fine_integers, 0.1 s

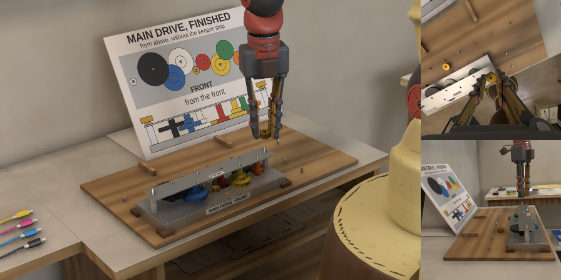R 483 -239 131, 0 -1 -100, -68 -73 1, 23. Camera -222 885 732, 54 -72 -43, -81 -59 -3
48298,-23932,13132,29135,-11403,20,2347

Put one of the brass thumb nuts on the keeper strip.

48323,-23969,11978,29124,-11430,25,6
